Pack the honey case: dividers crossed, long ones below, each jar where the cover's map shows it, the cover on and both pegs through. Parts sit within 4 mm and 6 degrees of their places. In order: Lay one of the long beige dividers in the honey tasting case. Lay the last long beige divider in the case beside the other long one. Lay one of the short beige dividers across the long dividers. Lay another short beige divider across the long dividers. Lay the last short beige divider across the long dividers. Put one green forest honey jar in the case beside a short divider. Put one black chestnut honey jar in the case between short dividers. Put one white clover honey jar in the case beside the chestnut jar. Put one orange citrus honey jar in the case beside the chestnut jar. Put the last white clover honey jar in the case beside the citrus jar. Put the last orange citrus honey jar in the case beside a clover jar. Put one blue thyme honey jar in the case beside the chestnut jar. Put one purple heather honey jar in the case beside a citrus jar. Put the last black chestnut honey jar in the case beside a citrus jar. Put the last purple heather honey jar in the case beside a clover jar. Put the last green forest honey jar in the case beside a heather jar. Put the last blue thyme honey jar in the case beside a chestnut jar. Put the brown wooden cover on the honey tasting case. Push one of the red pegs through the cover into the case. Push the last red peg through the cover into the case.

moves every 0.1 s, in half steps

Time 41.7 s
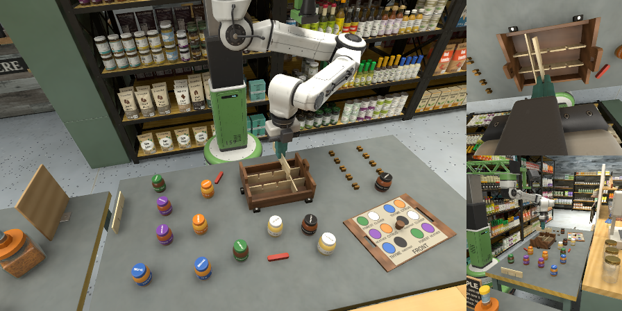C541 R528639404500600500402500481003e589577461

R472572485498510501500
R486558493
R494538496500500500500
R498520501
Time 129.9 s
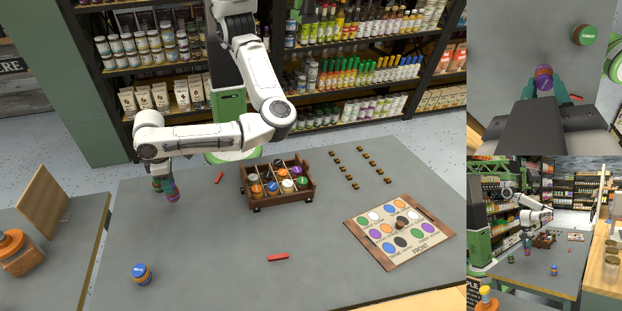C541 R440646382500600500483500599035e522593391

R596452545
R598454544e598462527
R601454545e598442529
R601456545e599452542
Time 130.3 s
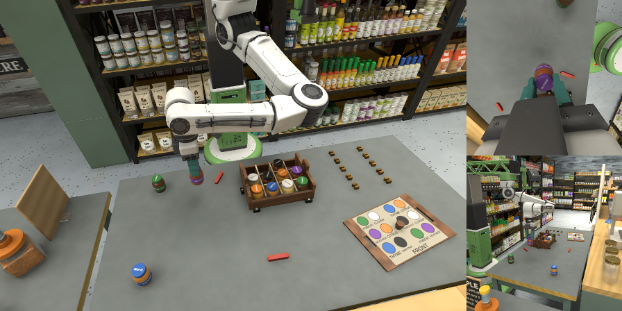C541 R460637391500600500483500599035e542586397

R601458545e594470556
R601460545e596470566
R603464546e597444573
R604474548e598442587
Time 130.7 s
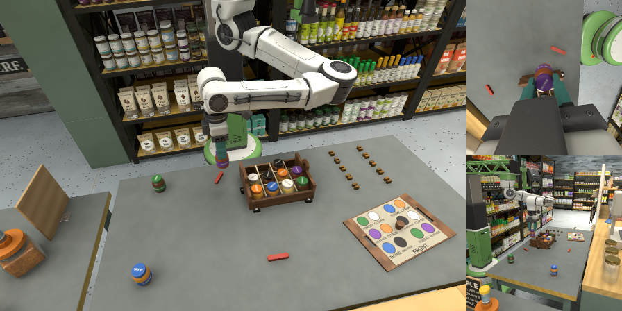C541 R482628400500600500483500599035e563578410

R603492546e592470607
R596512545e579496619
R575538534e558510604
R548556523
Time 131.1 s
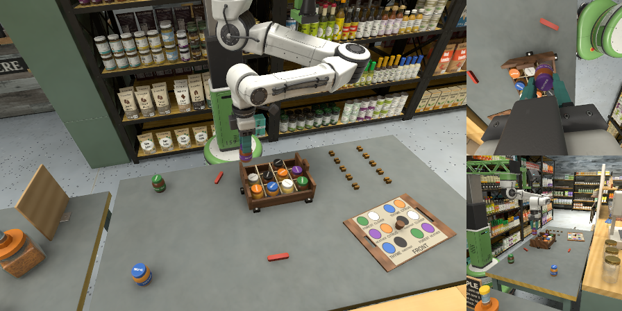C541 R502633410499600500483500599035e580575433

R524552512
R510536504
R503516501
R500504500
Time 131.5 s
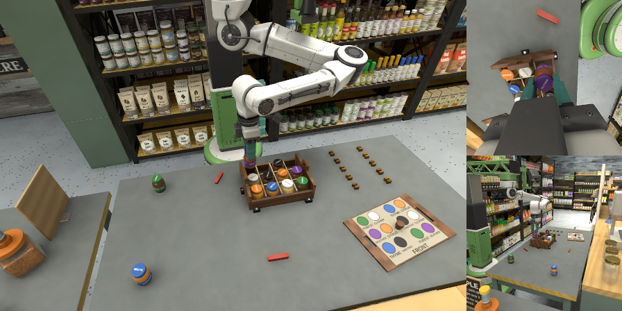C541 R505640411500600500483500599035e582579439

hold
hold
R498508501
R498520501
R498532501
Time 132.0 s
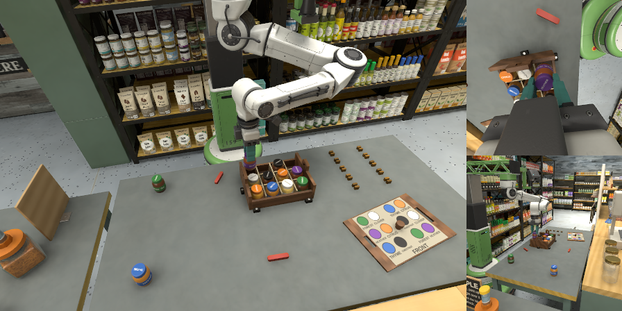C541 R504642411500600500483500599035e582581439

R500536500
R500538500
R500538500
R500538500
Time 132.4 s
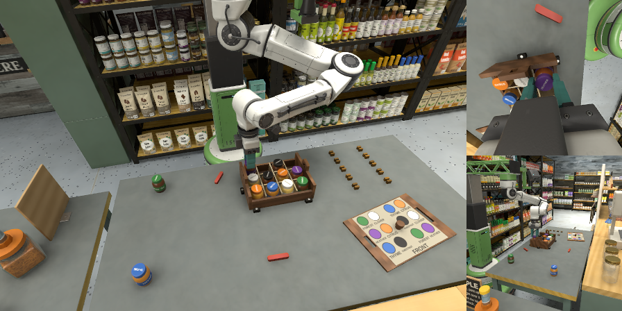C541 R504651411500600500483500599035e581585441

R500536500
R500526500
R500518500499500498510
R500508500499500498507
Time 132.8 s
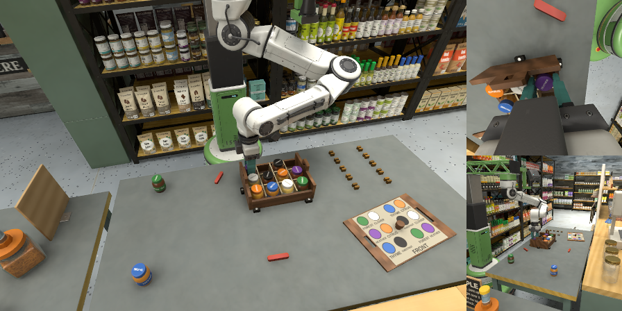C541 R504657410500600500483500599035e580588442

hold
hold
hold
hold
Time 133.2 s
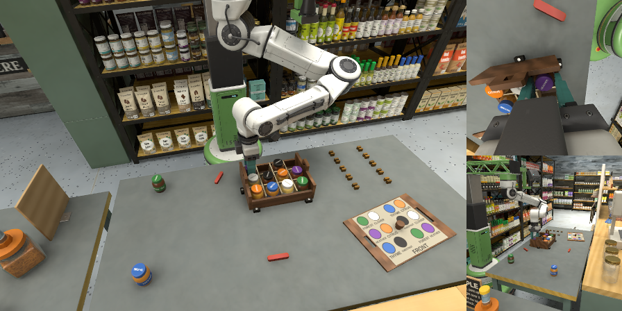C541 R504657411501600500483500599042e580588442

R500500500
hold
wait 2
R500484500
R498464501
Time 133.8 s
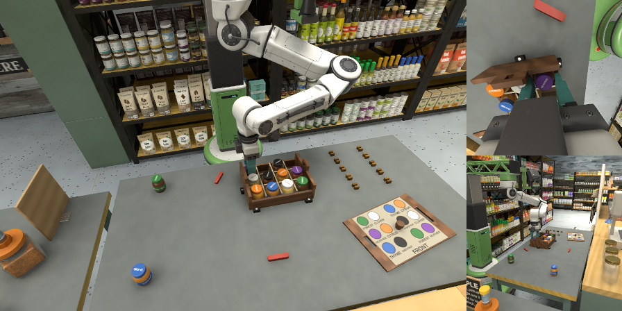C541 R504655411500600500483500599042e580588441

R491436499
R478416498500500500512
R448418495
R420436494e446492395
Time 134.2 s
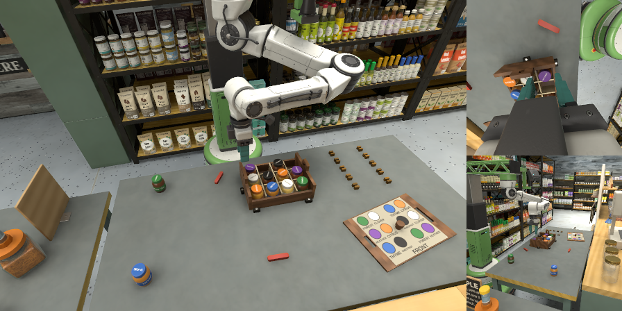C541 R497639410500600500483500599045e578583433

R397462490e419506376
R386484491e400518377
R382502492e388526390
R382512492
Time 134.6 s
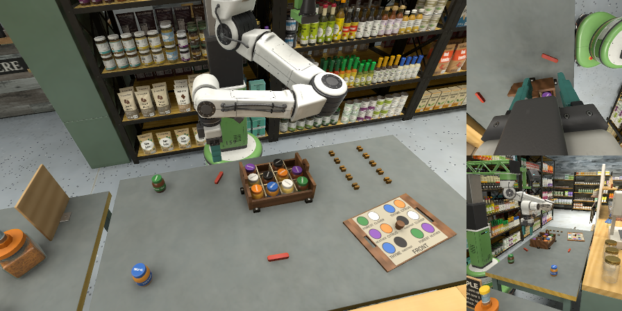C541 R476636409501600500483500599054e558586408

R384518491
R386522491
R386524491
R386524491
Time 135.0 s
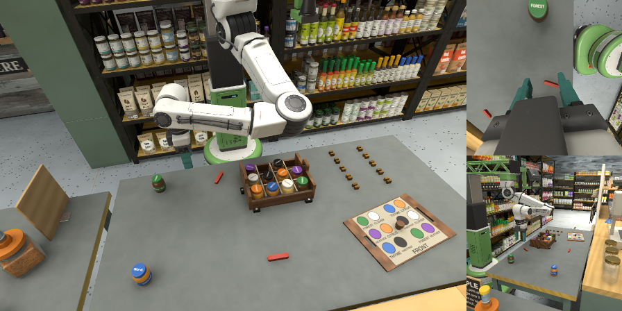C541 R449641407501600500483500599054e533592394

R386524491e387512466
R388524490e390506474
R397526490e401510484
R412528491e417510493
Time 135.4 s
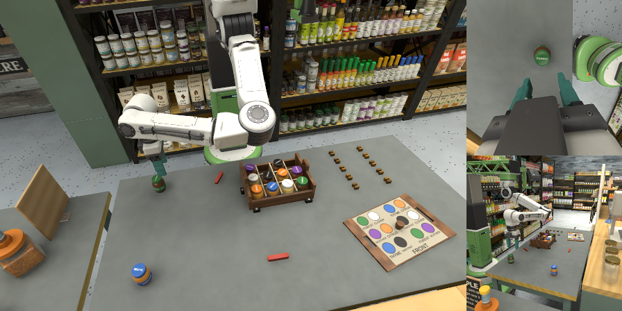C541 R429646405501600500483500599054e509594389

R441526494
R468522496
hold
R497504499
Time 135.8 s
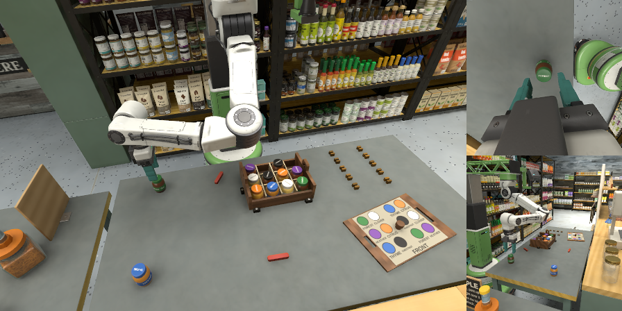C541 R420651405501600500483500599054e501596389

hold
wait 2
R502508499
R502520499
R502530499
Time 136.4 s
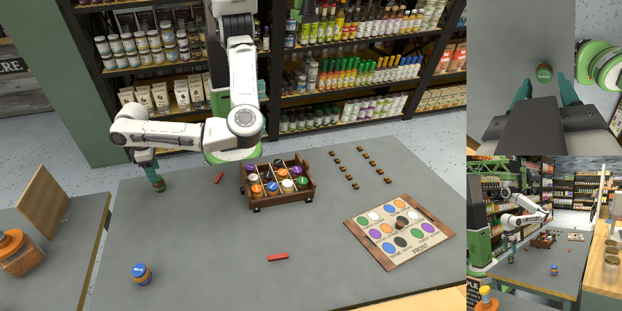C541 R420653404500600500483500599054e501597390

R500534500498500501460
R500528500498500501460
R500518500500500500460
R500508500500500500460
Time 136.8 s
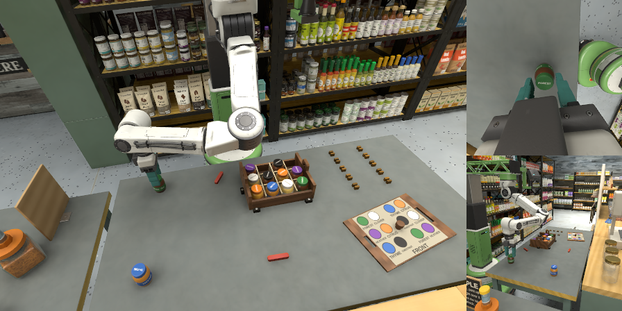C541 R420659404500600500483501599041e502600391

R500502500500500500460
R500500500500500500490
R500500500500500500490
R500500500500500500490
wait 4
R500484500
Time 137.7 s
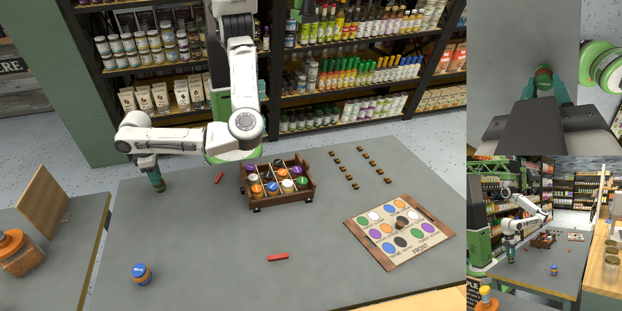C541 R420659404500600500483500599035e502600391

R504468500
R525450503e523474488
R550440506
R579444509
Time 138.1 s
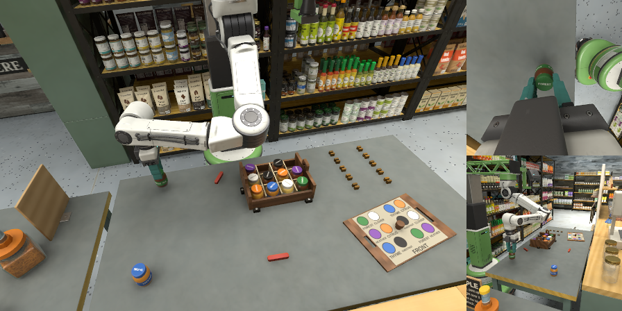C541 R426650405500600499483501599035e507595389

R600458511
R612466510e610484520
R613468512e617482528
R613468512e617478537
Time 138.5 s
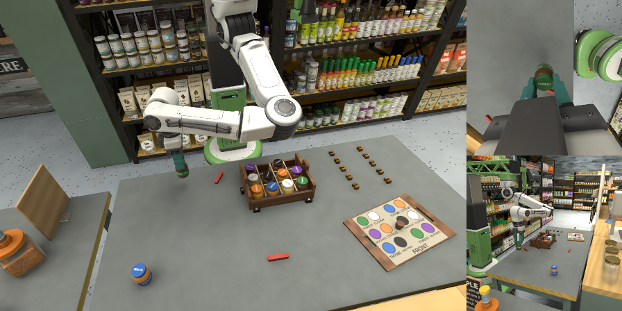C541 R448642407500600499483501599035e529592393

R613468512e616474545
R613468512e616474556
R615468511e617470569
R615468511e616466582
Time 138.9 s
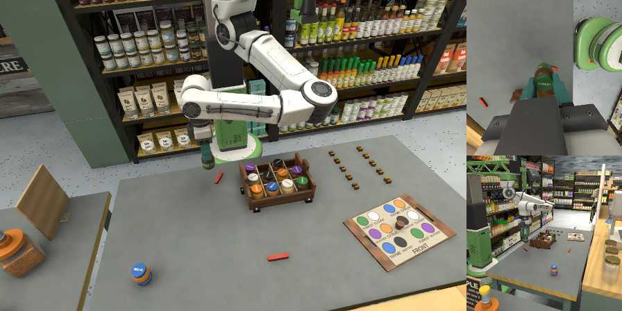C541 R468637409500600499483500599035e554587405

R613468512e612462595
R612472510e605464608
R615476511e598464624
R615488511e587468637
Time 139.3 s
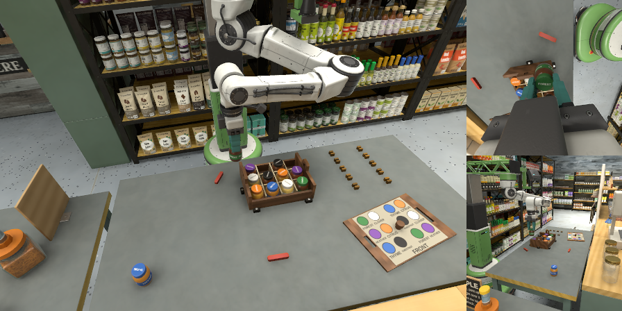C541 R496630411500600500483500599035e576579427

R610502511e571474642
R593526510
R570544508
R538544504
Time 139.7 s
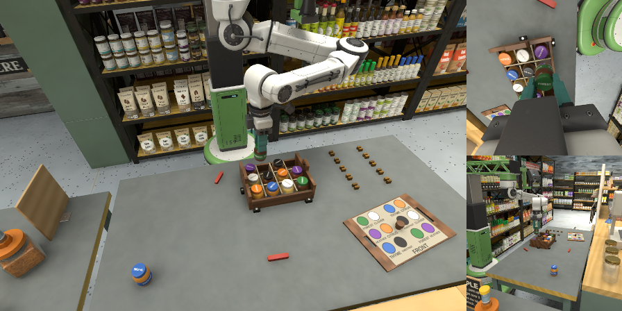C541 R514634412500600500483500599035e587577454

R515532500
R502516499
hold
hold
